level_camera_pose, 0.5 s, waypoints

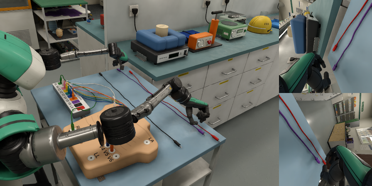R 292 636 767, 29 82 -50, 85 2 53, 6, tips 17 32 106, 18 62 108, 7 44 74, -9 40 66, -22 39 59. L -107 634 1328, -40 76 51, -80 -1 -61, 6, tips 18 -32 106, 18 -62 108, 6 -44 74, -10 -40 66, -22 -39 59. Base. Camera 1523, 3 53 84, 100 -5 0
R573659442529582450585502553006t500500500i500500500m500500500r500500500l500500500 L473658582460576551420499439006t500500500i500500500m500500500r500500500l500500500 B500500500

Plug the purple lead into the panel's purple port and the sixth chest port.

R575661443531579448586500551005t500499500r500501499l500499499 L475661584459573555421501439006i501501500
